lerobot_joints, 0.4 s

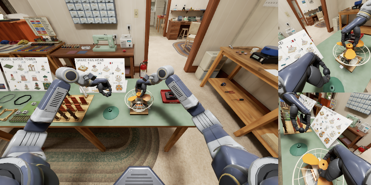R joints 19 61 -51 78 65 -78 9, 548 -2 161, -21 27 -94, 78 62 0, 18, tips 15 22 124, 15 67 126, 7 44 63, -10 43 57, -22 42 52. L joints 53 63 -57 92 74 -81 12, 524 189 189, -13 -32 -94, -94 35 1, 11, tips 15 -27 124, 15 -62 125, 7 -45 63, -10 -43 57, -22 -42 51. Torso joints 564. Base. Head 0 45. Camera 107 -8 609, 71 0 -71, 0 -100 -1
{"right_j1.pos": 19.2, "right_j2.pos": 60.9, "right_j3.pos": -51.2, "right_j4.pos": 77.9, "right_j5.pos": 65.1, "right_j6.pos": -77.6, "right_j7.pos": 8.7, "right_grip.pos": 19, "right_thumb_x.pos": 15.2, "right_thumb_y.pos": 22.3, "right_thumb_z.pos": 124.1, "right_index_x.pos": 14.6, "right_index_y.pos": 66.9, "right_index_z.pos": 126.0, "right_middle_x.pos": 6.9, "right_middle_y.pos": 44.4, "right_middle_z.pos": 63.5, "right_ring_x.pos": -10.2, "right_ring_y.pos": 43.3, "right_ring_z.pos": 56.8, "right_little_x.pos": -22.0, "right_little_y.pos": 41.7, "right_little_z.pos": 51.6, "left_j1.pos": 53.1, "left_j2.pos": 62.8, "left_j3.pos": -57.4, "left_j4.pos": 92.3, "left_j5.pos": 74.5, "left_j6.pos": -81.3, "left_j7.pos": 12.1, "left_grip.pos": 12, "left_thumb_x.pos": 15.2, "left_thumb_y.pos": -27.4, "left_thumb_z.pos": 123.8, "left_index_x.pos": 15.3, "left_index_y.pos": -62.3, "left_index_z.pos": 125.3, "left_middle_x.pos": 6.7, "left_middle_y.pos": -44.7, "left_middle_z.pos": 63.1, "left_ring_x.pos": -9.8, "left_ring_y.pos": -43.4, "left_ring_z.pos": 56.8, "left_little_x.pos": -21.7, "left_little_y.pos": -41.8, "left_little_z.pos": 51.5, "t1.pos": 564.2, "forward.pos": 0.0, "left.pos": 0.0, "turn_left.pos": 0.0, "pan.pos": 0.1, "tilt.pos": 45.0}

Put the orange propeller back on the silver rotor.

{"right_j1.pos": 19.2, "right_j2.pos": 60.4, "right_j3.pos": -51.4, "right_j4.pos": 77.6, "right_j5.pos": 64.8, "right_j6.pos": -77.1, "right_j7.pos": 8.3, "right_grip.pos": 4, "right_thumb_x.pos": 15.3, "right_thumb_y.pos": 30.2, "right_thumb_z.pos": 122.4, "right_index_x.pos": 15.9, "right_index_y.pos": 58.7, "right_index_z.pos": 124.4, "right_middle_x.pos": 6.9, "right_middle_y.pos": 44.3, "right_middle_z.pos": 63.8, "right_ring_x.pos": -9.9, "right_ring_y.pos": 43.2, "right_ring_z.pos": 56.4, "right_little_x.pos": -20.9, "right_little_y.pos": 40.8, "right_little_z.pos": 51.8, "left_j1.pos": 53.1, "left_j2.pos": 62.8, "left_j3.pos": -57.4, "left_j4.pos": 92.3, "left_j5.pos": 74.5, "left_j6.pos": -81.3, "left_j7.pos": 12.2, "left_grip.pos": 0, "left_thumb_x.pos": 15.6, "left_thumb_y.pos": -33.6, "left_thumb_z.pos": 123.0, "left_index_x.pos": 16.2, "left_index_y.pos": -55.4, "left_index_z.pos": 123.5, "left_middle_x.pos": 6.6, "left_middle_y.pos": -44.8, "left_middle_z.pos": 63.6, "left_ring_x.pos": -9.8, "left_ring_y.pos": -43.4, "left_ring_z.pos": 56.7, "left_little_x.pos": -21.3, "left_little_y.pos": -41.8, "left_little_z.pos": 51.6, "t1.pos": 564.1, "forward.pos": 0.0, "left.pos": 0.0, "turn_left.pos": 0.0, "pan.pos": 0.0, "tilt.pos": 45.0}
